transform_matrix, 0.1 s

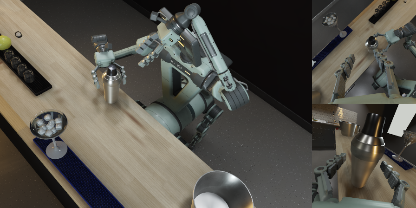R 503 -95 98, 45 87 -20, 89 -45 0, 104. L 445 6 303, 51 -35 -79, -59 -81 -2, 62. Camera 1031 506 998, -52 -35 -78, -69 71 14
right matrix: 0.090 0.891 0.445 0.503 0.173 -0.454 0.874 -0.095 0.981 -0.002 -0.195 0.098; gripper: 0.104
left matrix: 0.630 -0.589 0.507 0.445 -0.472 -0.808 -0.353 0.006 0.617 -0.017 -0.787 0.303; gripper: 0.062

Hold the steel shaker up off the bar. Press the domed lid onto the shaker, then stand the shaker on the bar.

right matrix: 0.090 0.891 0.445 0.497 0.173 -0.454 0.874 -0.107 0.981 -0.002 -0.195 0.102
left matrix: 0.630 -0.589 0.506 0.445 -0.472 -0.808 -0.353 0.005 0.617 -0.017 -0.787 0.303
